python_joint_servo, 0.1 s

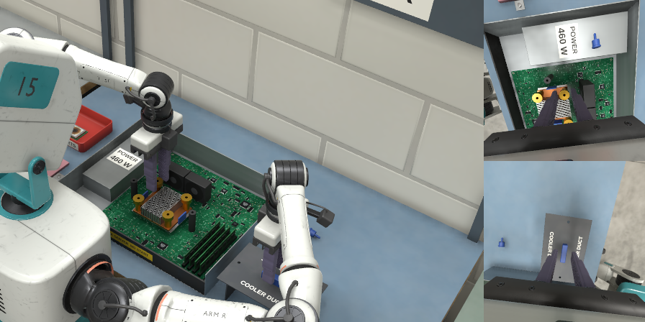R joints 134 71 -116 113 -72 100 -52, 378 -356 81, 0 0 -100, -100 -3 0, 35. L joints 120 11 -111 86 -59 79 159, 453 16 54, 0 0 -100, 100 4 0, 34. Torso joints 215. Base. Camera -529 -819 1265, 64 40 -66, 58 -81 7
right.servo_j([2.346, 1.245, -2.031, 1.967, -1.250, 1.744, -0.905])
right.gripper.move(0.035)
left.servo_j([2.099, 0.193, -1.932, 1.502, -1.028, 1.387, 2.771])
left.gripper.move(0.034)
torso.move(0.215)
base.move(0.000, 0.000, 0.000)

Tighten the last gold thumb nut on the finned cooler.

left.servo_j([2.099, 0.194, -1.931, 1.502, -1.028, 1.388, 2.772])
left.gripper.move(0.000)
